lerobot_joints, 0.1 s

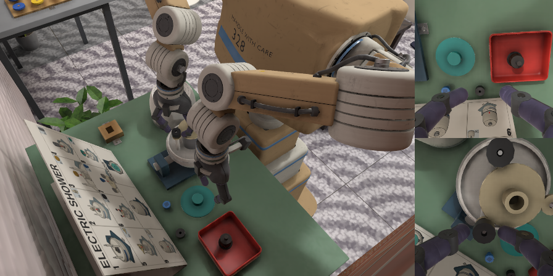R joints 124 -12 -115 91 -58 31 67, 343 -3 160, 0 -1 -100, -62 79 -1, 29, tips 0 -23 146, 0 23 147. L joints 129 23 -120 112 -64 26 85, 371 202 186, 0 0 -100, 1 100 0, 33, tips 0 25 146, 0 -25 146. Torso joints 462. Base. Camera 565 477 831, -33 -49 -80, -83 56 0
{"right_j1.pos": 124.1, "right_j2.pos": -12.2, "right_j3.pos": -114.6, "right_j4.pos": 90.7, "right_j5.pos": -57.8, "right_j6.pos": 31.0, "right_j7.pos": 66.8, "right_grip.pos": 23, "right_thumb_x.pos": 0.0, "right_thumb_y.pos": -23.1, "right_thumb_z.pos": 146.1, "right_index_x.pos": 0.0, "right_index_y.pos": 22.6, "right_index_z.pos": 146.8, "left_j1.pos": 129.0, "left_j2.pos": 23.1, "left_j3.pos": -120.4, "left_j4.pos": 111.6, "left_j5.pos": -64.1, "left_j6.pos": 26.0, "left_j7.pos": 84.9, "left_grip.pos": 26, "left_thumb_x.pos": 0.0, "left_thumb_y.pos": 24.9, "left_thumb_z.pos": 146.2, "left_index_x.pos": 0.0, "left_index_y.pos": -24.6, "left_index_z.pos": 146.4, "t1.pos": 461.7, "forward.pos": 0.0, "left.pos": 0.0, "turn_left.pos": 0.0}

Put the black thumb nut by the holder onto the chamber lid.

{"right_j1.pos": 126.7, "right_j2.pos": -13.0, "right_j3.pos": -118.0, "right_j4.pos": 91.8, "right_j5.pos": -52.6, "right_j6.pos": 32.5, "right_j7.pos": 40.2, "right_grip.pos": 23, "right_thumb_x.pos": 0.0, "right_thumb_y.pos": -23.1, "right_thumb_z.pos": 146.1, "right_index_x.pos": 0.0, "right_index_y.pos": 22.5, "right_index_z.pos": 147.1, "left_j1.pos": 128.8, "left_j2.pos": 23.1, "left_j3.pos": -120.5, "left_j4.pos": 111.6, "left_j5.pos": -64.0, "left_j6.pos": 25.8, "left_j7.pos": 84.9, "left_grip.pos": 26, "left_thumb_x.pos": 0.0, "left_thumb_y.pos": 25.2, "left_thumb_z.pos": 146.3, "left_index_x.pos": 0.0, "left_index_y.pos": -24.1, "left_index_z.pos": 146.5, "t1.pos": 462.8, "forward.pos": 0.0, "left.pos": 0.0, "turn_left.pos": 0.0}
